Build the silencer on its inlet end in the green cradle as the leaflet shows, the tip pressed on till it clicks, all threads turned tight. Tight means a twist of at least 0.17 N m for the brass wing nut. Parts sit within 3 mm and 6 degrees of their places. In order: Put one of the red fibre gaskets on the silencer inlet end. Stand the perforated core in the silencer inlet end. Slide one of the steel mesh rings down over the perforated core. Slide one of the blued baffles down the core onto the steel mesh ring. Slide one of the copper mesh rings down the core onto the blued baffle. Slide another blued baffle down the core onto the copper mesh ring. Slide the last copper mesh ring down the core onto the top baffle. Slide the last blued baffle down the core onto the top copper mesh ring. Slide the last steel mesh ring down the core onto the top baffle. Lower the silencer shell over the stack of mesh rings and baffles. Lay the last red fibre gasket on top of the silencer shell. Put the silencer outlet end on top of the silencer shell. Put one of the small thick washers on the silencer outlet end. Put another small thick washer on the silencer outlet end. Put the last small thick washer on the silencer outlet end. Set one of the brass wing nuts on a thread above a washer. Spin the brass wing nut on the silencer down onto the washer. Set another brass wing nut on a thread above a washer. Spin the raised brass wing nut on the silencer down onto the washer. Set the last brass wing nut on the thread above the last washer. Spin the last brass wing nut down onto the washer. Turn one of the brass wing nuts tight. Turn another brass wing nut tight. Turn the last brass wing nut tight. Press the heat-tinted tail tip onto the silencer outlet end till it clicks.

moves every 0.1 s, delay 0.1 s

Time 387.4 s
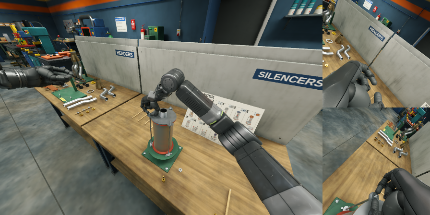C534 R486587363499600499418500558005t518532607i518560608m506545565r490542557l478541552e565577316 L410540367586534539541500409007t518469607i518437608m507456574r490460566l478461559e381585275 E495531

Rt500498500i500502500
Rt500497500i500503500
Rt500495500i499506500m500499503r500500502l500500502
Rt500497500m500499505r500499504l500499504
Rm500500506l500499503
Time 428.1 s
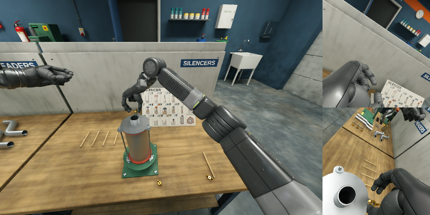C534 R467578361500600500402500518031t515523624i524569625m507570625r490540566l478539559e548562319 L410540367585534539541500409007t518469607i518437608m507456574r490460566l478461559e381585275 E495531

R481499507e478487497
R489499516t500502499e482482497
R501498521t499503499e488482498
R513498518e502487499
R521499511t498501500
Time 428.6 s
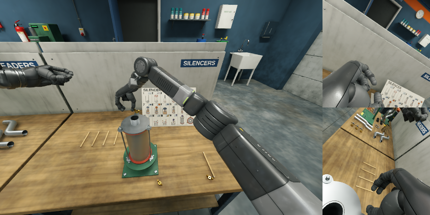C534 R460579366501600500401501517030t516524624i524569625m507570625r490540566l478539559e540556318 L410540367585534539542500409007t518469607i518437608m507456574r490460566l478461559e382585275 E495531

R524499499
R520500487t498498501
R510499479
R499499476t500497501
R487499481t502497501
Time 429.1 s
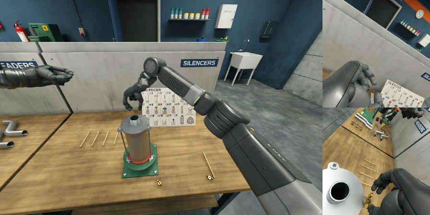C534 R468579363500600501402500517030t512525624i524569625m507570625r490540566l478539559e551558319 L410540367585534539541500409007t518469607i518437608m507456574r490460566l478461559e381585275 E495531

R480499491
R479499503t503500500
R484499514t502502499e476487496
R496499520t501503499e484485496
R508498520t500503499e493485498
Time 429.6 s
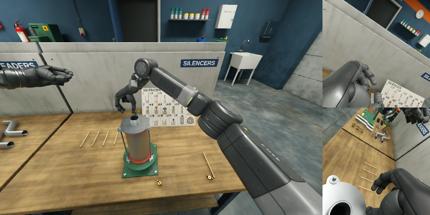C534 R459579364501600500402501517033t516522625i524569625m507570625r490540566l478539560e541554318 L410540367585534539542500409007t518469607i518437608m507456574r490460566l478461559e382585275 E495531

R519499513t499502499e508491501
R524499504t498501500e521497502
R522499492
R515499482t498498501
R503500477
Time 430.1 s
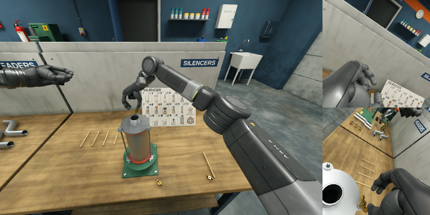C534 R467579367500600501402500518028t515526624i524569625m507570625r490540566l478539559e551552319 L410540367586534539541500409007t518469607i518437608m507456574r490460566l478461559e382585275 E495531

R491499478t500498500
R482499486t501498500
R478499497t502500500
R483499510
R491499519t501503500
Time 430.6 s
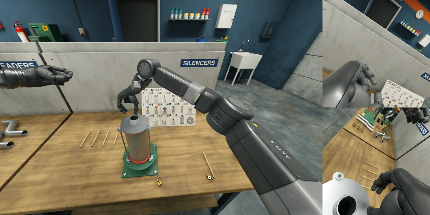C534 R461579361500600500402500517033t515521625i524569625m507570625r490540566l478539560e545552318 L410540367585534539542500409007t518469607i518437608m507456574r490460566l478461559e381585275 E495531

R504499521
R514499517
R522499507t499501500
R524499496
R518499485
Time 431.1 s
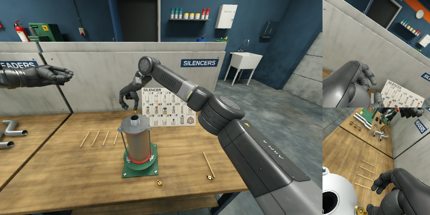C534 R464579369500600500402500517029t516526624i524569625m507570625r490540566l478539560e544552318 L410540367586534539542500409007t518469607i518437608m507456574r490460566l478461559e382585275 E495531

R509499478t499497500e522503501
R496499478e509499500
R485499483t501497500
R479499493t502499500
R479499505
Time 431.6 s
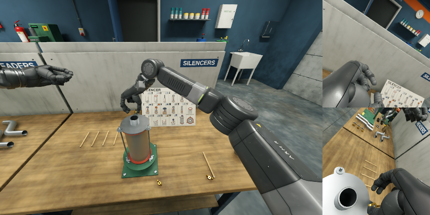C534 R465579360500600501402500517032t513522624i524569625m507570625r490540566l478539560e552553319 L410540367585534539541500409007t518469607i518437608m507456574r490460566l478461559e381585275 E495531

R487499515t501502500
R497499520t500503500e480493496
R511499518e496491498
R520499512t499502500e508495501
R524499502e521502502
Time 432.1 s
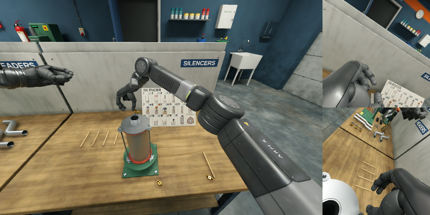C534 R462580368501600500402500517030t517525624i524569625m507570625r490540566l478539559e544550318 L410540367586534539542500409007t518469607i518437608m507456574r490460566l478461559e382585275 E495531

R521499490t498499500e526504503
R512499481e523503502
R502500477t499497500e514501501
R490499481t501497500
R483499489
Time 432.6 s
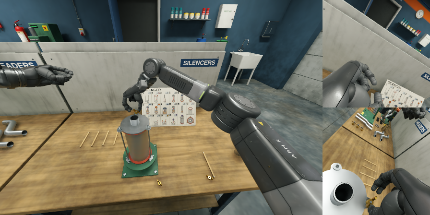C534 R467580362500600501402500518031t513523624i524569625m507570625r490540566l478539559e553550318 L410540367585534539541500409007t518469607i518437608m507456574r490460566l478461559e381585275 E495531

R486499495
Rt503504500
Rt503506500
R500498499t503508499
Rt503509499
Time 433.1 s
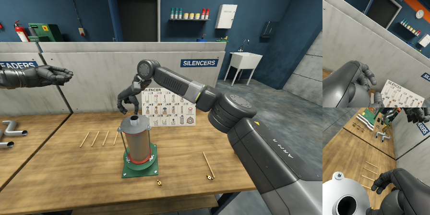C534 R463580360501600500402501517036t514518625i524569625m507570625r490540566l478539559e550550318 L410540367585534539542500409007t518469607i518437608m507456574r490460566l478461559e381585275 E495531

R500494499t501506499i499501500
R502487499t500510498i499498500m500497499r500500499l501500499
R506477498500499501500t500515497i499495499m499495498r500500497l501500497
R513468496500497501500t500517496i499494499m499494498
R523466491500493500500t501511498i500494499m500495499r500500497l501500497
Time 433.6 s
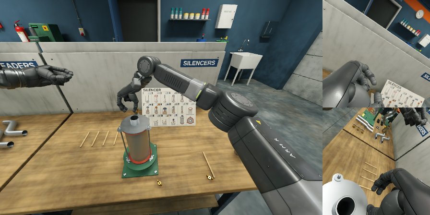C534 R464575360500600500401500517024t516528623i523567625m506567624r490540564l479539558e551548318 L410540367586534539541500409007t518469607i518437608m507456574r490460566l478461559e382585275 E495531

R536466486500488500500t500507498i500496499m500495499r500500497l501500497
R545470482500485500500t499489503i501505501m500504502r500500502l500500503e530491498
R549477481500484500500i501506502r500500502l499501504e533496497
R550490480500483500500r500500502e537504496
R548508480500484500500r500500502l500500501
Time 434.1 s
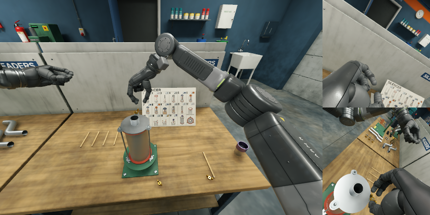C534 R484560353499600501400499493024t515528624i524567625m506567625r490540564l479539559e568545317 L410541368586534539541500409007t518469607i518437608m507456574r490460566l478461559e381585275 E495531

R545525482499485499500
R540535484499486499500
R537541485499487499500
R535542485499487500500
R535542485500488500500e530526488
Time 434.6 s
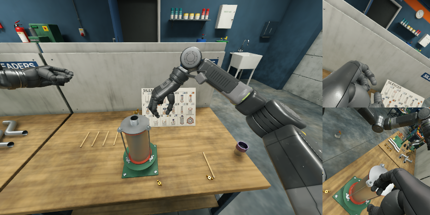C534 R503573345500600501404500471027t515526624i524568626m506568625r490540565l479539559e582556314 L410541368586534539541500409007t518469607i518437608m507456574r490460566l478461559e381585275 E495531

R536543485500488500500e529524486
R536542486499488500500e526523485
R535541486499488500500e525522483
R534542485500488500500e524520482
R535542485500488499500
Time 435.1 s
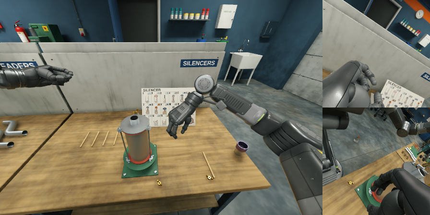C534 R522597336499600501414500449027t515526624i524568626m506568625r490540565l479539559e600571304 L409540367585534539541500409007t518469607i518437608m507456574r490460566l478461559e381585275 E495531

R535542486500488499500
R535542486500488500500
R535542486500488500500
R534541486500488500500
R534541486500488500500
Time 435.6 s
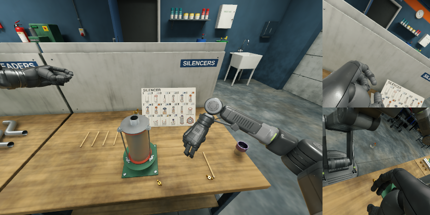C534 R540619329499600501427500431027t515526624i524568626m506568625r490540565l479539559e610579294 L409540368585534539541500409007t518469607i518437608m507456574r490460566l478461559e381585275 E495531

R534541486500488499500e514507483
R533540486500489499500
R530536488500490500500
R525529489500492500500
R518521492500494499500
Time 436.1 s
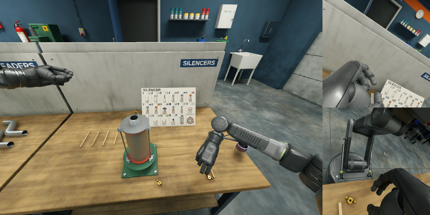C534 R556640322499600500442500418027t515526624i524568626m506568625r490540565l479539559e616583286 L409540368585534539541500409007t518469607i518437608m507456574r490460566l478461559e381585275 E495531

R511513495500496499500
R505505498500498500500
hold
R500499499
hold
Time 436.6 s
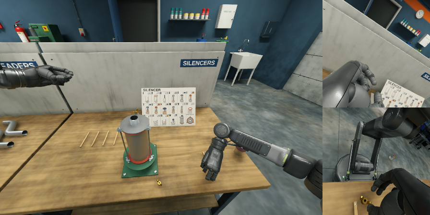C534 R560645321499600500446500416027t515526624i524568626m506568625r490540565l479539559e616584284 L409540368585534539541500409007t518469607i518437608m507456574r490460566l478461559e381585275 E495531

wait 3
R499499500
hold
hold
R500499499
hold
R500500499
R501505498
R502510497500500499500
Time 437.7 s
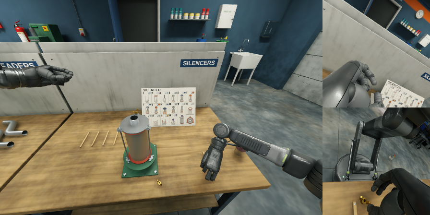C534 R560646321499600500446500416027t515526624i524568626m506568625r490540565l479539559e616584285 L409540368585534539541500409007t518469607i518437608m507456574r490460566l478461559e381585275 E495531

R502515497
R501516498
R500515499
R500512499
R501507499
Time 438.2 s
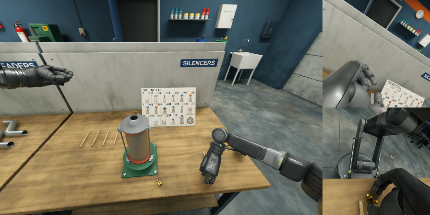C534 R561654320500600500446500416027t515526624i524568626m506568625r490540565l479539559e615587284 L409540368585534539542500409007t518469607i518437608m507456574r490460566l478461559e381585275 E495531

hold
hold
Rt500505500i500494500m500496500
hold
Rt500505500i500494499m500496500
Rt500504500i500493499m500496500
